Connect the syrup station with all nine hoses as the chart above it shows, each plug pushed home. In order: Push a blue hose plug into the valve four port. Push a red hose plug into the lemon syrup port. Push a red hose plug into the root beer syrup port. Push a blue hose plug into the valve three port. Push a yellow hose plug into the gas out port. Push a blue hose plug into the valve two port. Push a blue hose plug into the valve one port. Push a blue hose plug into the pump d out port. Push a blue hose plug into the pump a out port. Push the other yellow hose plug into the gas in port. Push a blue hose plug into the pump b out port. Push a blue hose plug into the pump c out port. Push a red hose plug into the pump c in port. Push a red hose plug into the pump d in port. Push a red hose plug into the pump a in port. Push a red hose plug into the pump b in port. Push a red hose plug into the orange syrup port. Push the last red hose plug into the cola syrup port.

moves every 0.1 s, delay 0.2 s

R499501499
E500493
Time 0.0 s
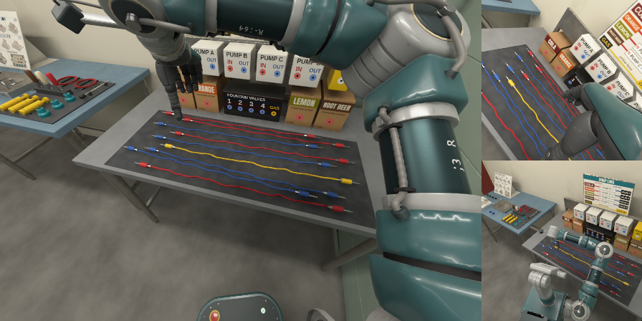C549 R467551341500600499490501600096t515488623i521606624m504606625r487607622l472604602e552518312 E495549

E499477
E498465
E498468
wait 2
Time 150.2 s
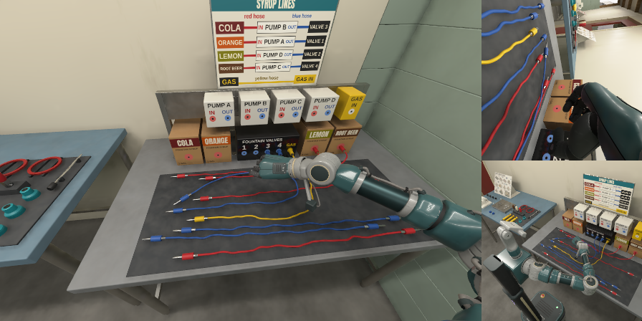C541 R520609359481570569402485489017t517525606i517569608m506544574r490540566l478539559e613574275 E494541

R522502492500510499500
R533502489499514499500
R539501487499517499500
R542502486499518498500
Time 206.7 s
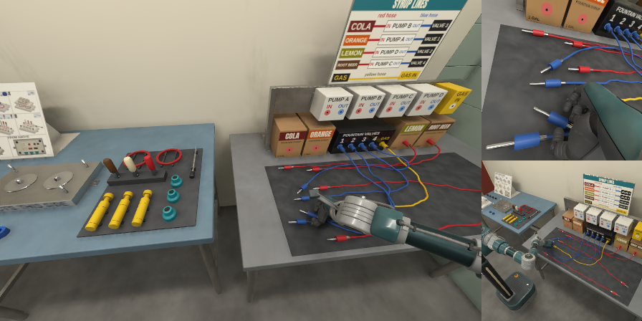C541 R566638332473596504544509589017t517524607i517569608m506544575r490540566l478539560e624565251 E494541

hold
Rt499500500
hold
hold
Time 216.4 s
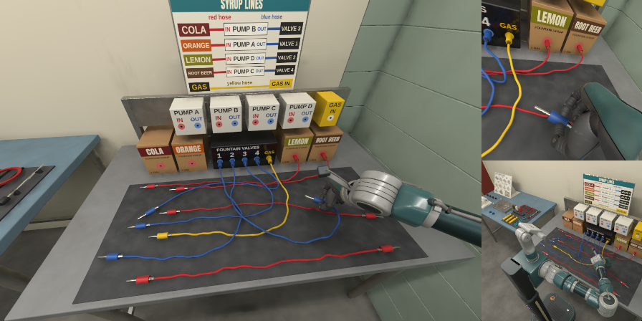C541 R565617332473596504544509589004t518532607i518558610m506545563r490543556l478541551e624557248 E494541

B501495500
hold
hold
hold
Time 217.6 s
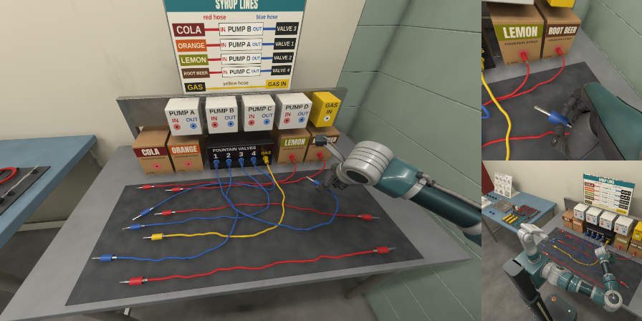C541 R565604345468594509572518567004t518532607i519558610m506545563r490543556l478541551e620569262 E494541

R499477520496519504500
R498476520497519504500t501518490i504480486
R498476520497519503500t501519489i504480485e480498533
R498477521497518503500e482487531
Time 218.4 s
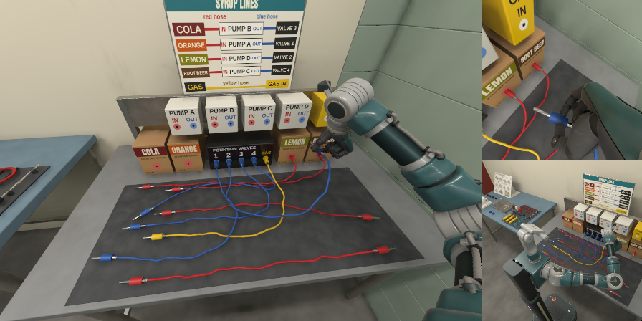C541 R564584364464592518593533518004t518532607i518558610m506545563r490543556l478541551e605567289 E494541

R496495532499506501500e483482518
R497500523500502500500e489486511
R499502511e496492504
R499501503t502523485i506477481
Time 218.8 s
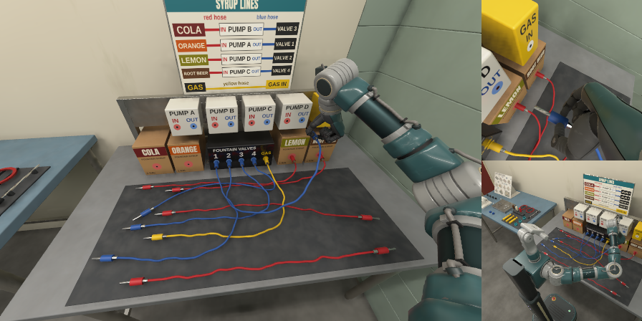C541 R563583376464591520593534510004t518532607i518558609m506545563r490543556l478541551e598559297 E494541

Rt501519489i504480485m500501499r500500499l500501499
Rt501515492i504484489m500501498r500501498
R499500500t500512494i503486491m500501499r500500499
R499500509500499500500
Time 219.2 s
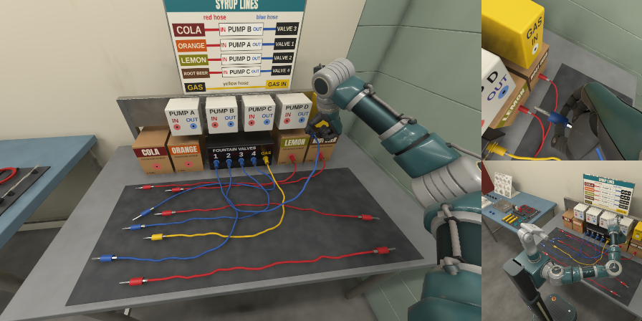C541 R563583377465591520593534510005t518532608i518558609m506546561r490544555l478542550e597558297 E494541

R498500518501498500500m500500501r500500501l501500501
R497501522501497500500
R497501521
R497500518t501513493i504485490
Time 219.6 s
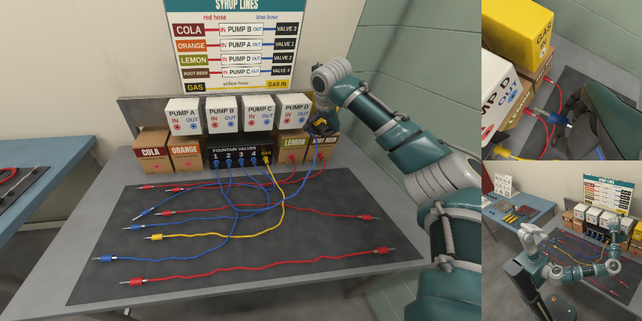C541 R563583384464591520593534513005t518532608i518558610m506546562r490544556l478542551e593558300 E494541

R498499513m500499500
R498499506
R499500501
hold
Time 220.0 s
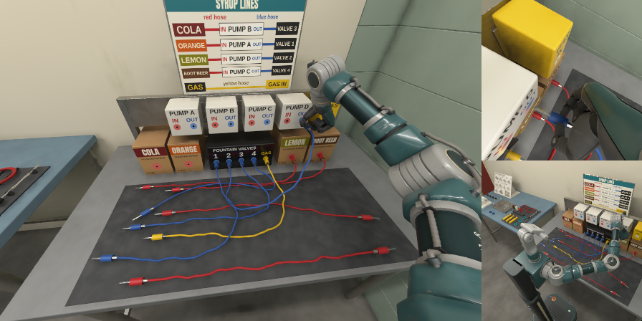C541 R562583389464591520593534513004t518532607i518558609m506545562r490544556l478542551e589557304 E494541

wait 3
R499501500
R500501502
R500501503500499500500
R499500503
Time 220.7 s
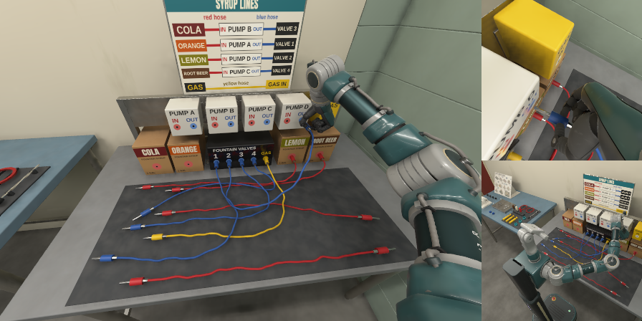C541 R562583390464591520593534513004t518532607i518558609m506545562r490544556l478542551e588557304 E494541

R499500503
R499500504
R498500504
R498500504
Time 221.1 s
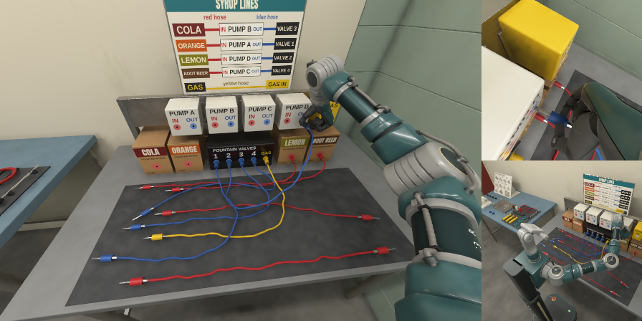C541 R562583392463591520593535514004t518532607i518558609m506545562r490544556l478542551e587557305 E494541

R498500505
R499500505
R499500499t501515492i504483489
Rt502517491i504481487
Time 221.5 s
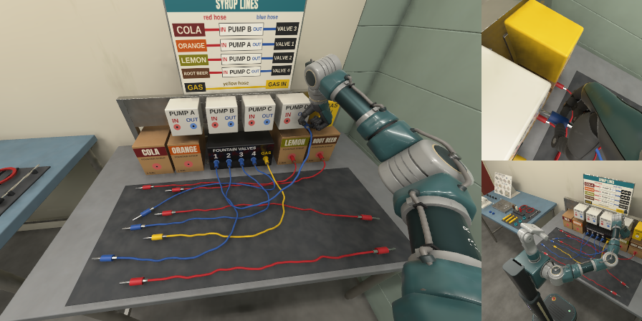C541 R562583394463591520593534514004t517532607i518558610m506545562r490544556l478542551e585556307 E494541

hold
hold
hold
hold
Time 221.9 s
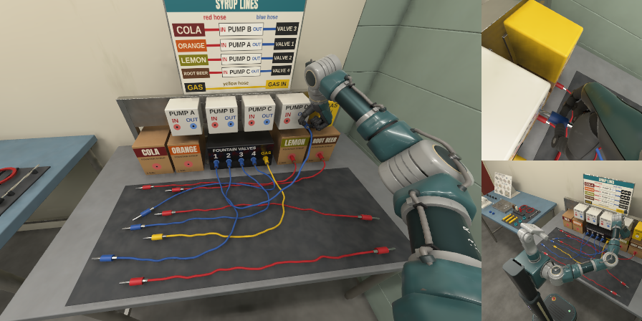C541 R562583393463591520593534514004t517532608i519558609m506545562r490544556l478542551e585556306 E494541

Rt502518490
R498499503t502521488i504479484
R496499506t503523486i505477482
R495499509t503525484i505475480
R496500510t504525484
R497500509
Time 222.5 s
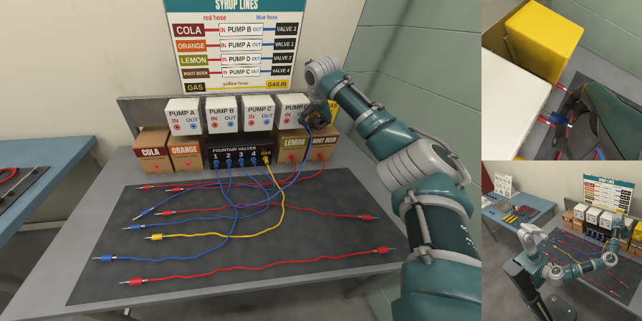C541 R561583396463591520593535514004t517532607i518558609m506545562r490544556l478542551e583556308 E494541

R496500511
R496500513501500499500
R496500513
R497500508
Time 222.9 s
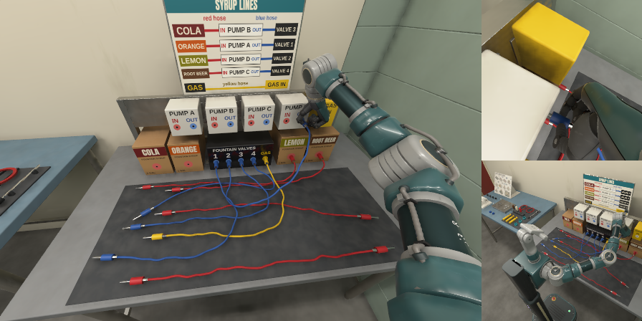C541 R561583399464591520593534513004t515532607i518558610m506545562r490544556l478542551e579555310 E494541

R497500506
hold
hold
R498500502
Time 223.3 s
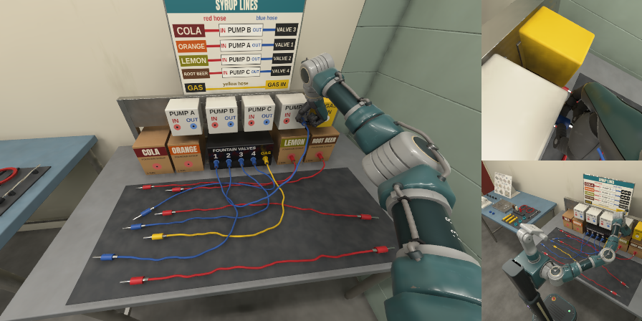C541 R561583400464591520593534513004t515533607i518558610m506545562r490544556l478542551e578554311 E494541

R500500499
R501500496
R501500494
R500500494
hold
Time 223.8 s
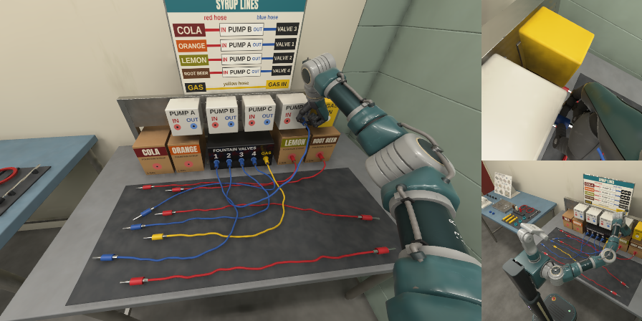C541 R562583399464591521593534514004t516532607i519558610m506545562r490544556l478542551e581555309 E494541

R500499496
hold
R499499498 B500500500
hold
hold
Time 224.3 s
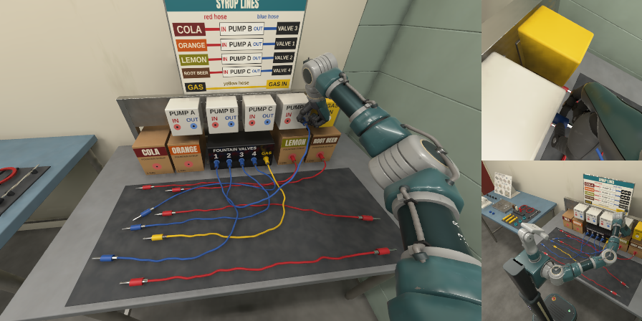C541 R562583398464591520593534514004t518532607i519558610m506545562r490544556l478542551e581555308 E494541

hold
R499500498
Rt502525483i505476481
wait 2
Rt502524485i505476482
Rt501512494i502487493
Rt500499500i500499500
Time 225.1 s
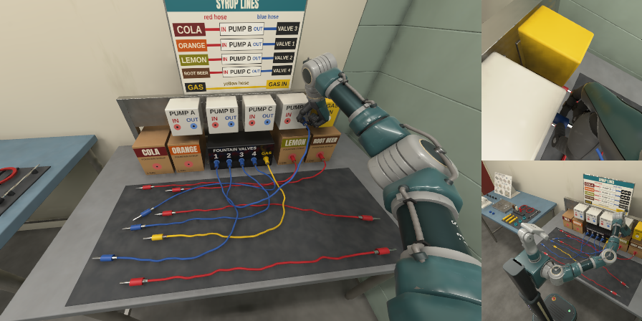C541 R562583398464591520593534514004t517533607i518558610m506545562r490544556l478542551e581555308 E494541

R499500498i500501500
Rt500498500i500502500
Rt500497500i500502499
Rt500496501i500503499
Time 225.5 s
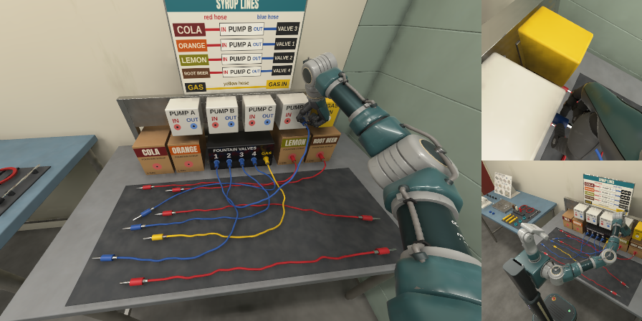C541 R562583398464591520593534514006t517531608i518560610m506545562r490544556l478542551e581555309 E494541

Rt499492500i499510498m500499505r500500503l500499501
Rm500499506r500498505l501497503
Rt500498498i499506498m500501507r500497507l501498506
Ri500501500m500500506r500498504l500499504
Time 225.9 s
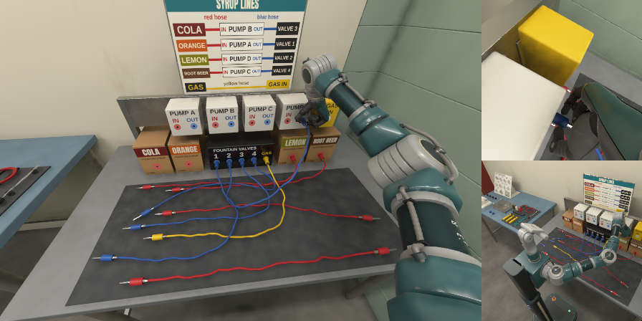C541 R561583398464591520593534514017t517524608i517569608m506544566r490543558l478541552e581555309 E494541

R502496494i500499500m500500505l500499502
R506490487m500499504r500500502l500500502
R509485478
R508484471r500500502l500500502
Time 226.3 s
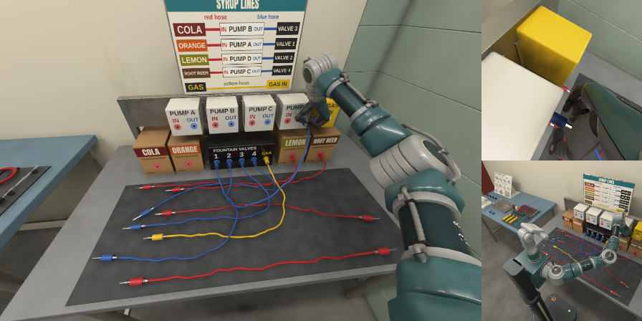C541 R563581396464591520593534514017t517525606i517569608m506544573r490541563l478539556e583555307 E494541

R506487463m500500501r500500502l500500502
R503492456e532502476
R502496451r500499501l501500501e535496472
R501497450r500499501
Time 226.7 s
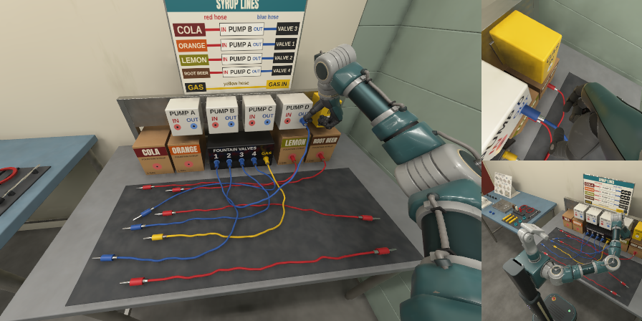C541 R566576379464591521593533514017t517525606i517569608m506544574r490541566l478540559e595556299 E494541

R501497450
R501498450
R501498456
R501499464
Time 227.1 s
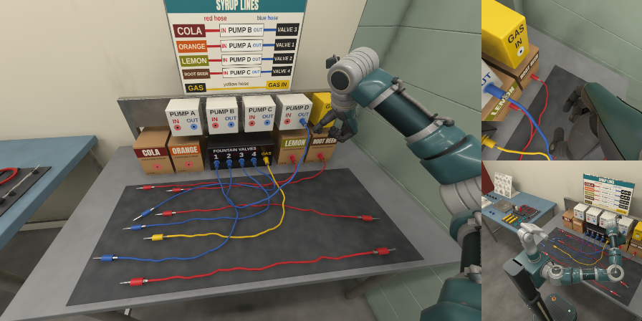C541 R567575359465591521593533514017t517525606i517569608m506544574r490540566l479539559e607557288 E494541

R500500477
R499500490
hold
Re506479491
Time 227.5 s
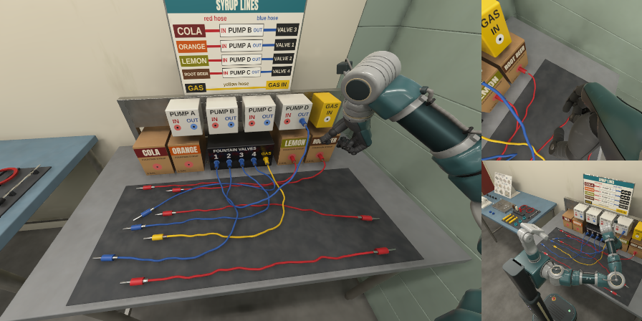C541 R567575351464591520593533514017t517525606i517569608m506544574r490540566l479539559e611557282 E494541

hold
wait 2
B500504500
B500513500
B500527499
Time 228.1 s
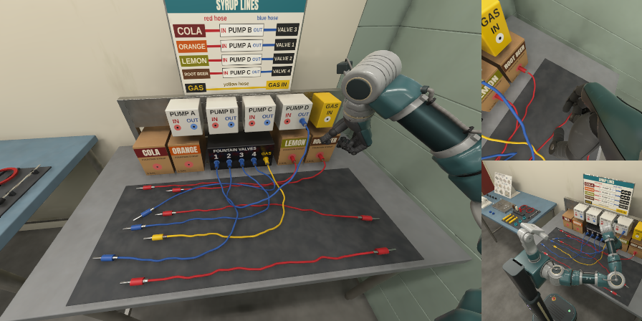C541 R567575351464591520593534514017t517525606i517569608m506544574r490540566l479539559e611557282 E494541

B500540499
R497500498500500500500 B500551500
B500559500
B500563499
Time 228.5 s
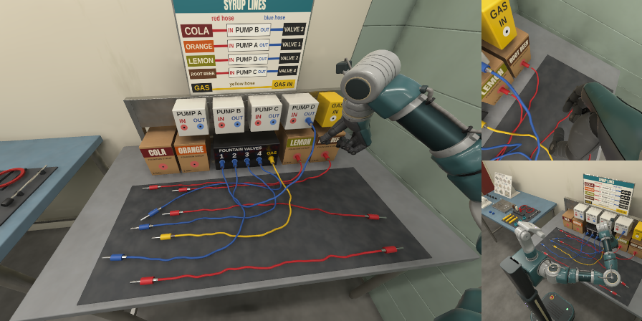C541 R567575351464591520593534514017t517525606i517569608m506544574r490540566l479539559e610557283 E494541

R500500499 B499565499
B499564500
B500560500
B500552499
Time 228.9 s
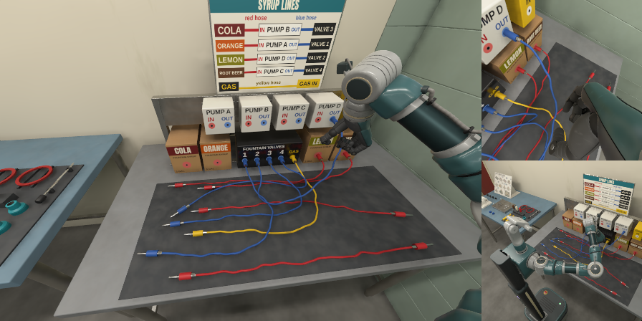C541 R567575351464591520593534514017t517525606i517569608m506544574r490540566l479539559e608557282 E494541

B500542499
B500531499
B500518500
hold
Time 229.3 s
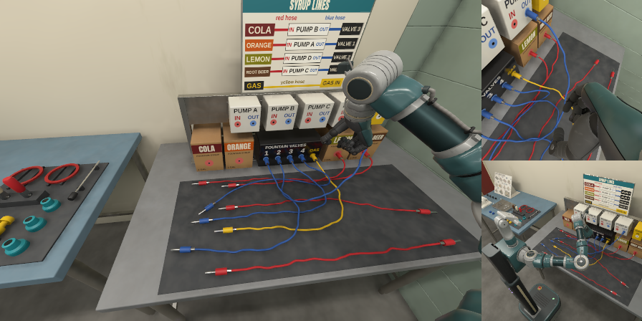C541 R568575351464591520593534514017t517525606i517569608m506544574r490540566l479539559e612557282 E494541

hold
hold
hold
hold
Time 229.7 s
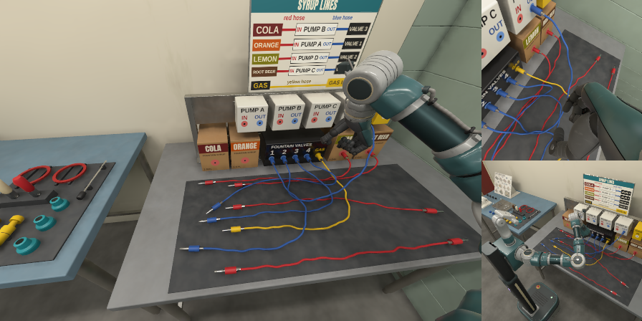C541 R568575351464591520593534514017t517525606i517569608m506544574r490540566l479539559e611557282 E494541

hold
hold
R486504492501495499500e502496498
R472507485502490498500e503493498
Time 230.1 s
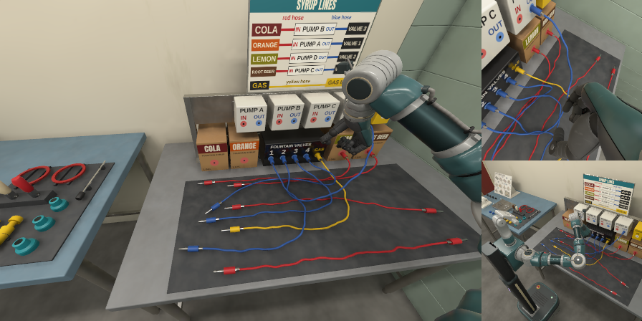C541 R567575351464591520593534514017t517525606i517569608m506544574r490540566l479539559e611557282 E494541

R459510479503486497500
R453513476504484497500
R451517475503483497500
R451517475503482498500
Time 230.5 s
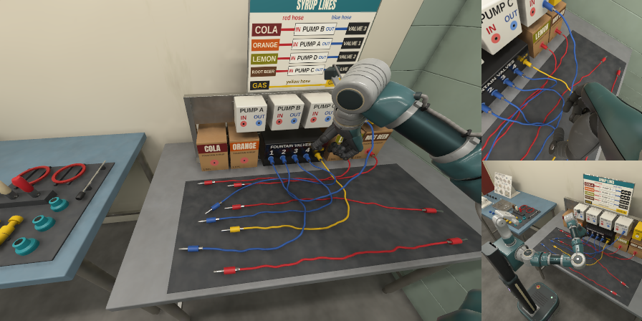C541 R552579343464592517590529532017t517525606i517569608m506544574r490540566l479539559e610556283 E494541

R450518475503482498500
R451518475504482497500
R451519475503482497500
R451520475503483497500
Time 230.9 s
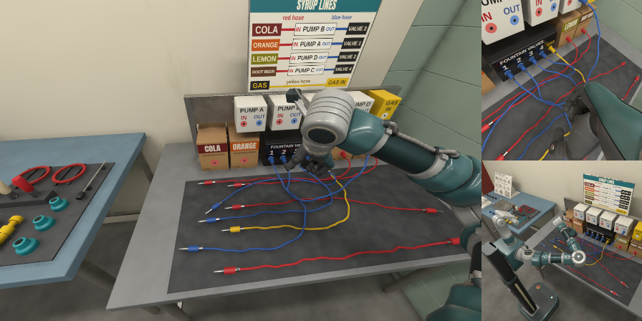C541 R534585334464592513581525553017t517525606i517569608m506544574r490540566l479539559e604560290 E494541

R451520475504483497500e479477522
R451520475504483497500
R453519475503483497500
R452521475502482498500e461497526
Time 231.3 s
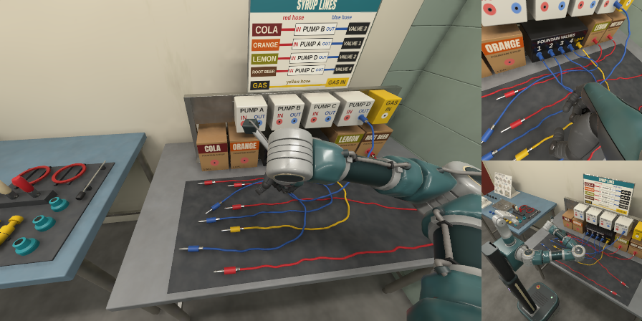C541 R512594323466593509564516575017t517525606i517569608m506544574r490540566l479539559e593556301 E494541

R452520476503482498500e458494525
R453520475504482497500
R454522476504482497500
R457523478504481497500
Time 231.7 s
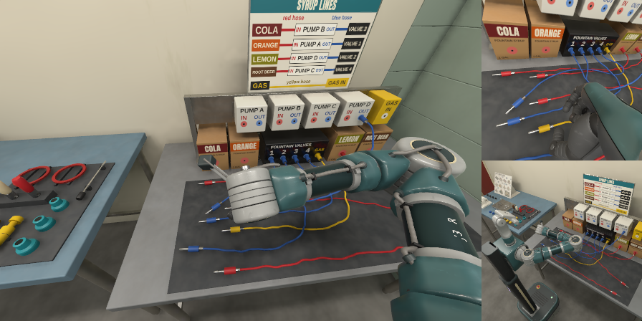C541 R492602312468595504543511589017t517525606i517569608m506544574r490540566l479539559e575556312 E494541

R464525481504481497500e466508510
R470526484504481497500
R477529488504481497500
R483532491504482497500
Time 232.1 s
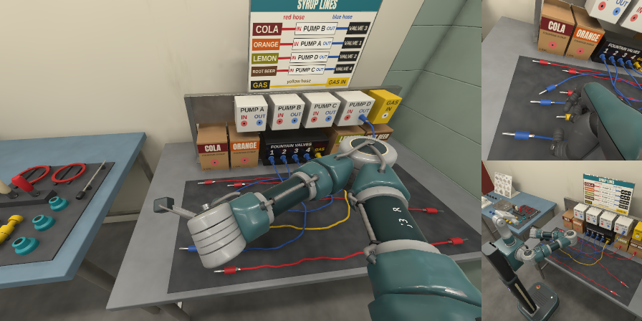C541 R477613305472596501517504598017t517525606i517569608m506544574r490540566l479539559e559561316 E494541

R490531495503488498500
R495527497e498510500
R499516499500499500500e500505499
R500506499
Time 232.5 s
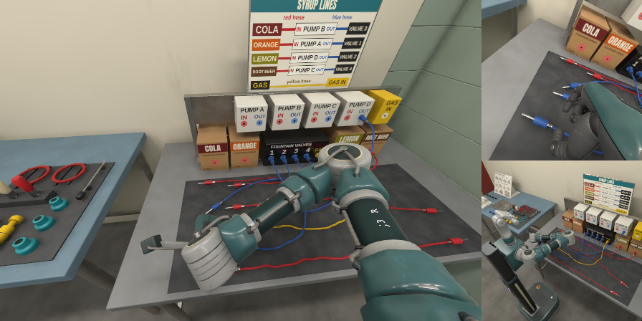C541 R472625302475597500500500600017t517525606i517569608m506544574r490540566l479539559e556566317 E494541

hold
hold
hold
hold
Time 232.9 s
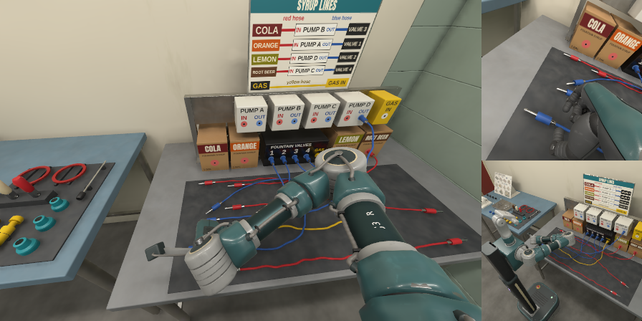C541 R472627302474597500500500600017t517525606i517569608m506544574r490540566l479539559e556567316 E494541

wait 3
R491513504498499500500
R483525509496498501500
R485531507496498500500e494513499
R492527503
R497517500
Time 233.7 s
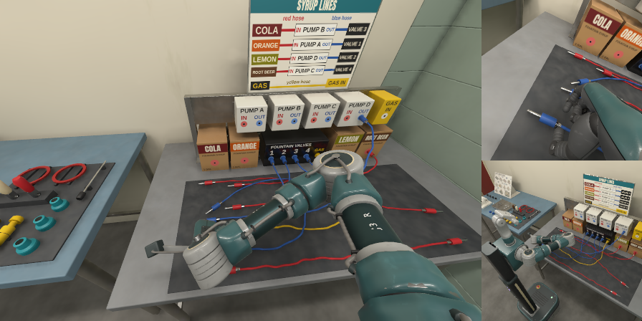C541 R468633304474596495498504600017t517525606i517569608m506544574r490540566l479539559e555571316 E494541

hold
hold
hold
R499501499
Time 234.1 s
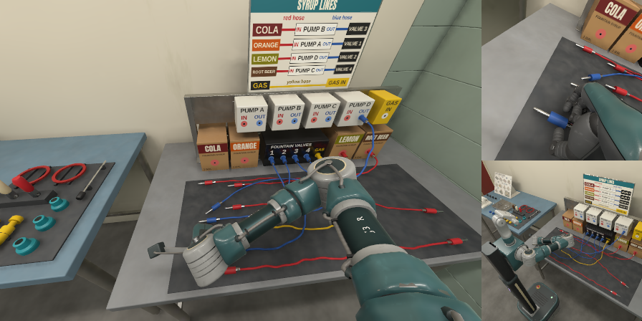C541 R467639305474597495497505600017t517525606i517569608m506544574r490540566l479539559e554573316 E494541

R499502499
R499504499
R500505499
R500505499
hold
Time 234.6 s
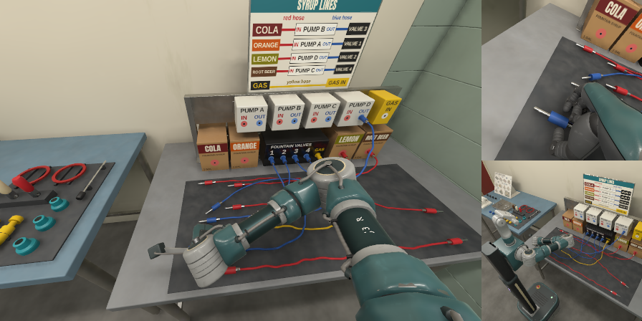C541 R467640305474597495497505600017t517525606i517569608m506544574r490540566l479539559e554574315 E494541

R499500499
hold
hold
hold
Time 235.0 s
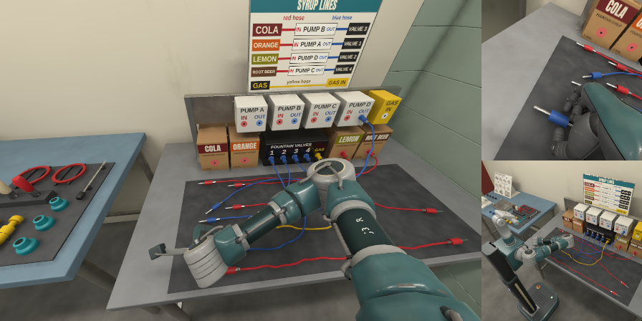C541 R467640305474596495497505600017t517525606i517569608m506544574r490540566l479539559e554574315 E494541

R499500499
R499499499
hold
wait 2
Rt501505500i501495500
